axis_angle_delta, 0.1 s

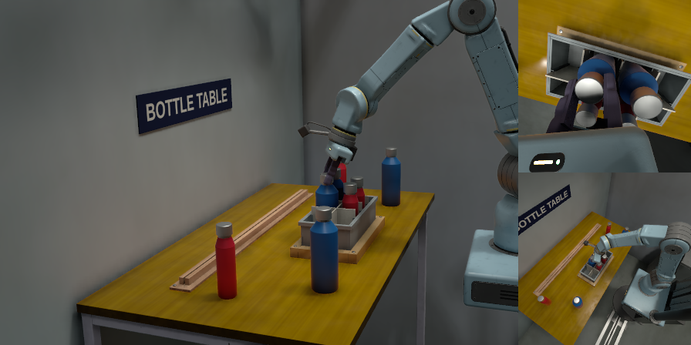R 523 103 168, 36 18 -92, 44 -90 0, 31. Base. Camera 89 1539 515, 38 -90 -22, -92 -38 -4

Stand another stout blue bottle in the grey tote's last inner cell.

position: 0.0 0.0 -0.2; rotation: 0.46 0.88 -0.04 0.5; gripper: 4.6
base: 0.0 0.0 0.0
